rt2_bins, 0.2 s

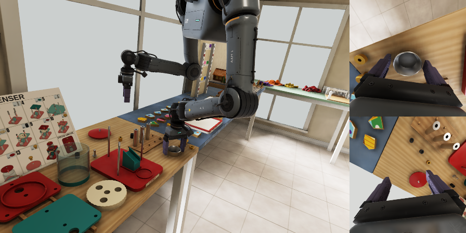R 322 -224 204, 0 0 -100, 0 100 0, 94. L 102 31 22, 0 0 -100, 97 26 0, 86. Base. Camera 409 930 550, -29 -89 -35, -96 26 12

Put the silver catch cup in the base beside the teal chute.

0 128 128 128 128 128 128 0 128 128 128 128 128 128 99 128 128 128
